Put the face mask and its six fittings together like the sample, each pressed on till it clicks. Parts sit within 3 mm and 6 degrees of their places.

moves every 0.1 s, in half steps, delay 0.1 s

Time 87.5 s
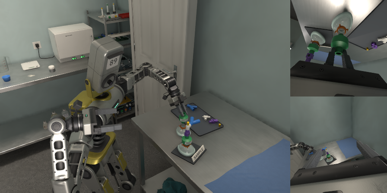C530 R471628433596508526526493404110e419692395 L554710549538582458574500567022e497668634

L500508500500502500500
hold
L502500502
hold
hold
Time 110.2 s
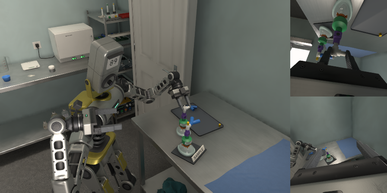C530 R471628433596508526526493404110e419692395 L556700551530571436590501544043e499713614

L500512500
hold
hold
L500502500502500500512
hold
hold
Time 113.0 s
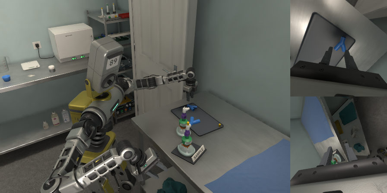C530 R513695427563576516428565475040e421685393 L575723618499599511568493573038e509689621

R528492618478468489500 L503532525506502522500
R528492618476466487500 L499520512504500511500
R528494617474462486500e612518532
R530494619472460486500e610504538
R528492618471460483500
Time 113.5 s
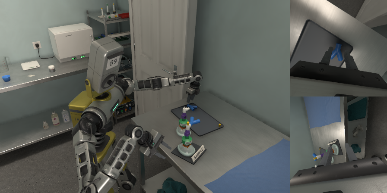C530 R521694459565573520449562441040e452693401 L576729623485598514569500572038e513688616

R528492618471458483500 L500500502500500500500
R528494617471458483500
R530494617469458481500 L500500500
R530494617469458481500
R530494617469460481500
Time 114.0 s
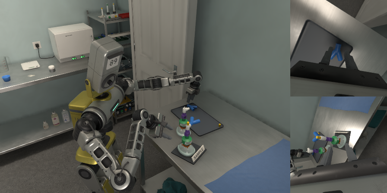C530 R528692491568569526487545412040e478691419 L576729623485598514569500572038e513688616

R530494617471462482500
R530496617471464482500
R530496617473466482500
R533498613477470483500
R534500610479474483500
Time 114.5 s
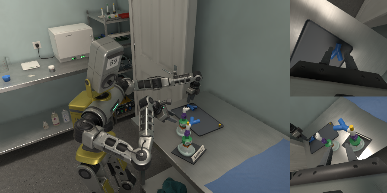C530 R536691523570565530525518405040e493682442 L576729623485598514569500572038e513688616

R532502597483478486500
R528502580488484491500
R523504556491488494500
R520506533495492495500
R513506515497494497500
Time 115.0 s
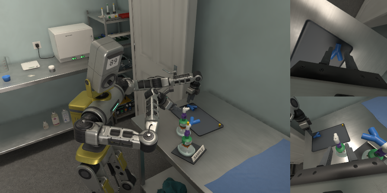C530 R544692545571562533541501409040e498678458 L576729623485598514569500572038e513688616

hold
hold
hold
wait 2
R507506504 L500508500
R515514507 L498520502
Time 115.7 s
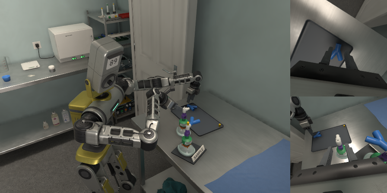C530 R545692546571562534543500410040e498678458 L576729623485598514569500572038e513688616

R526524512502500500500 L495536503
R532528515 L495546505
R532528513 L497546503502500500500
R528524512 L497538503
R520518510 L498526502
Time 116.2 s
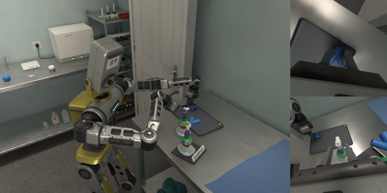C530 R552699549571562534543501410040e497681462 L575740624485598515569500572038e511692616

R513510507 L498516502
R505504503
L500502500
hold
R500500500500500500460 L500500500500500500462
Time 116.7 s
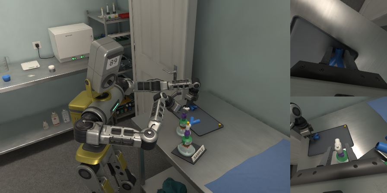C530 R555701551571562534543501410040e497681464 L574743624485598515569500572038e511693616

hold
hold
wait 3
R500506500500500502500
R500514500
R500520500499500504500
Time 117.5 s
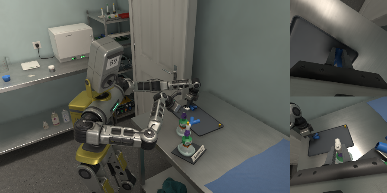C530 R555701551571561534543501410019e497682464 L574742624485598515569500572021e511693616

R500528498498502508500
R500534498498502510500 L502502500
R500540498496500509500
hold
L504502501
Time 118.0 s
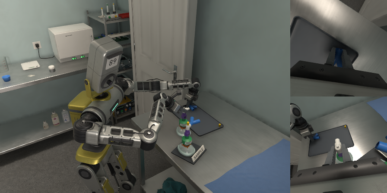C530 R555701551571561535543501410019e497682464 L574742624485598515569499572021e511693616

R500540498496502511500
hold
R500542498
R500546498
R500550498495500513500
hold
R500550498
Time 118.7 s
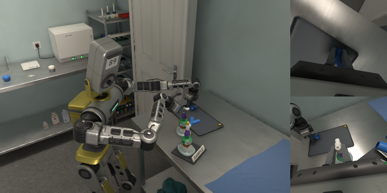C530 R555701551571561535543502410019e497682464 L574742624485598515569499572021e511693616

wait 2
R500526500496500507500 L504492501
R500506500498500502500 L504474501498498502500
R502500500 L503446495494496501500
L499420485489490502500
R500500500 L498404469483484503500e517456497
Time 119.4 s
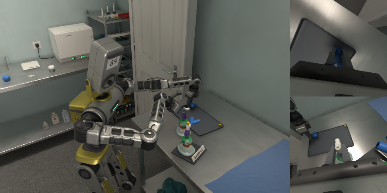C530 R555701551571562534543501410019e497682464 L575734623485598511567502574021e511691617

L499402455476480505500e516432503
L498402442470474508500e510412508
L496404434465466511500e512410503
Re500500500 L497406420460456516500e510418492
L498408405457448521500e512436484
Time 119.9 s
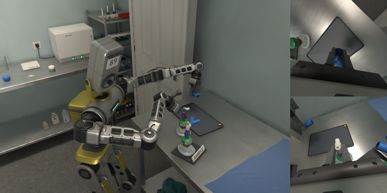C530 R555701551571562534543501410019e497682464 L574705606478595477542531586021e516668617

L498418393465440527500e507458485
L499438383481436533500
L495466380508436530500
L493498382538440524500
L489528389553448518500
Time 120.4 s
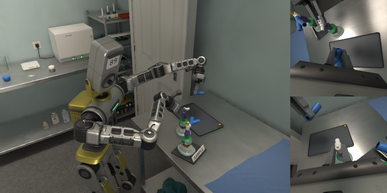C530 R555701551571562534543501410019e497682464 L573691579477587457486541590021e517663614

L485550399556458508500e525494458
Re501496496 L478550420547470502500e517496467
L471536445533482499500
L472520469516490499500
L481510486
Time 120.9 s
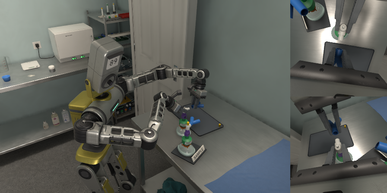C530 R555701551571562534543501410019e497681463 L568702557481598490458501591021e522662606

L489502496
L496500499500500500500
L500500500
hold
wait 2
L493500496502500500500
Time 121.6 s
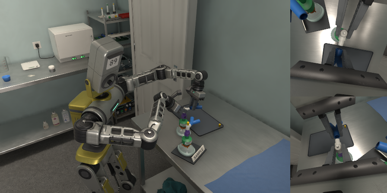C530 R555701551571562534543501410019e497681463 L566702556481598491457500590021e522663606

L487500495504500501500
L485500495
L485500493
L485500493
L485500493
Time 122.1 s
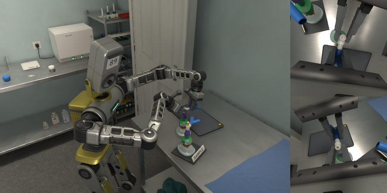C530 R555701551571562534543501410019e497681463 L563702555481598493457498590021e521663607

hold
hold
hold
R510500502502500498500 L487500493
R514500503503500497500 L478500489497502503500
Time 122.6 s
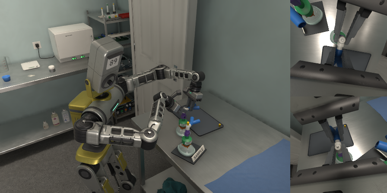C530 R554701550571562534543501410019e497681463 L561702554481598493457498590021e521663607

R516500501501502496500 L478500487497502505500
R522500501501502494500 L479502485496504509500
R526500502 L475502482496506511500
R528498502502502492500 L475502484
L475502484496506509500
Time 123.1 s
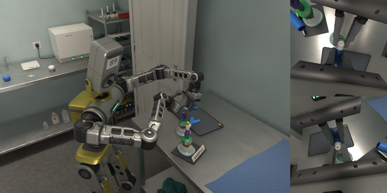C530 R555701551571561535543501410019e497681463 L560702553481598492457499590021e521663608

L475502484496506511500
hold
hold
R514500501503502497500 L486500491499502506500
R504500501502500500500 L496500499502500500500
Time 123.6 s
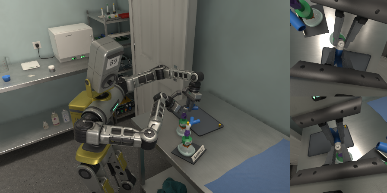C530 R555701551571561534543501410019e497681463 L560702553481598492457499590021e521663608

R502502500 L500500502
R502502500500500500517 L502502500500500498512
hold
L500500500500500500500
hold
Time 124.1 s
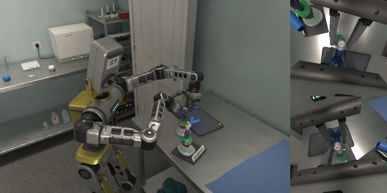C530 R555701551571561535543501410036e497681463 L559702553481598493457498590033e521663608

hold
hold
R493492496 L502488500
R483484492 L504474501
R470470485 L506452501497502497500
R458458477 L514434501490506492496e496472501
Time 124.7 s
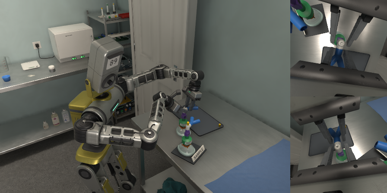C530 R552699550571561535543501410036e497680461 L560698554481598492457499590033e521661607

R451454451498502502500 L542434505468518477500e485480521
R449460424495504503504 L566446506447528460500
R454470402493506505500 L576468508442534449500
R460478391493506505500 L576488506443534441500
R464486384493508505500 L576504506451534434500
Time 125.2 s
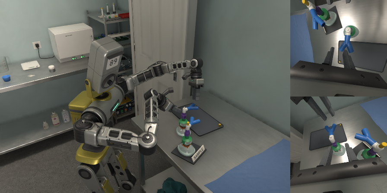C530 R540688531571563531540499408040e495676443 L574685555507590457484544589029e514664618

R466490382491508504500 L579516511462536428500
R468492383489508504500 L584538518485536427500
R468494381489508506500 L589562525507536428500
R469494379490510506500 L586582527531534441500e520524476
R471496379490510506500 L578598525547530455500e536512459
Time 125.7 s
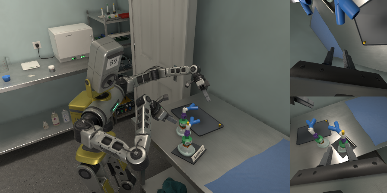C530 R530686499571568520534493406040e482675420 L597695560537567435546547575029e512674620

R471496379489510506500 L567604521549528470500
R471496379488510508500 L557606518545522481500
R471496379488510508500 L544594514535516487500
R471496379489510506500e401490438 L531576509526512491500
R469496379489510506500e393490444 L518554504519508496500
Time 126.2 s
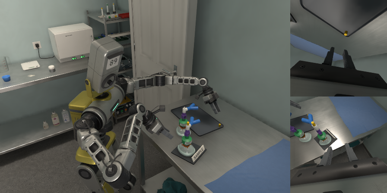C530 R523684467568573507526485405040e459673400 L613721565541579455568506573029e521679607

R470496381489510504500e391490456 L510532500513504499500
R472496382489510504500 L504514499506502499500
R472496382491508504500
R471496385491508504500
R473496390491508504500
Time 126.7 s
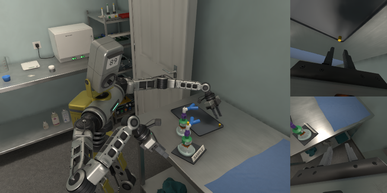C530 R515683437565575495519477404040e434671392 L615727566541582460571500571029e522680604

R477496407493506505500
R483496427495504503500
R488498450498504502500
R492500470498504502500
R497500487
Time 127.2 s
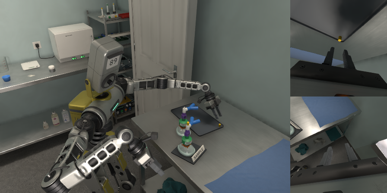C530 R510682414563577488515473405040e415668392 L615727565541582460571500571029e522680604

hold
hold
L502508498
L503520495
L506536491
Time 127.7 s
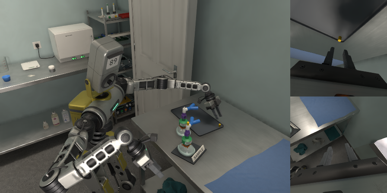C530 R509682413562577487514472405040e415668392 L615729565541582460571500571029e522680603

L510546492
L510546490498500500500
L508538491
L505526495500500500500
L503514497
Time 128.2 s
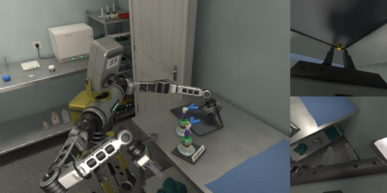C530 R509682413562577487514472405040e415668392 L617739563541582459571500571029e524685596

R500500498 L500508498
hold
R500500500
L500500500500500500471
hold
hold
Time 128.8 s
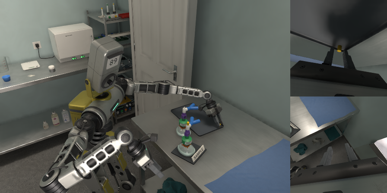C530 R510682413562577487514472405040e415668392 L617740562540582459571500571029e524686596

hold
hold
hold
L500488500
L500472500
L496446499
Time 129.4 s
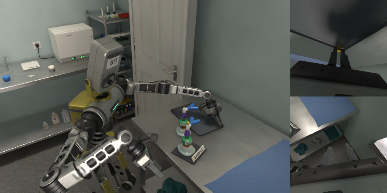C530 R510682413562577487514472405040e415668392 L617738562541582459571500571012e524685596

L488422497500502500500
L472400496e489454551
L457390493500504500500
L443392490500506502500
L435396486500506502500
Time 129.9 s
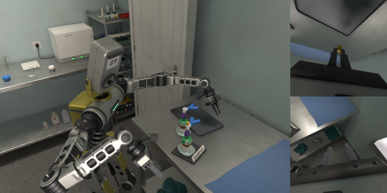C530 R510682413562577487514472405040e415669392 L610714561540582459572500569012e521676607

L426402484500506502500
L416408482500508500500
L408418482500510500500e466472544
L400430481500512502500e467476540
L392444477500512502500e465480538
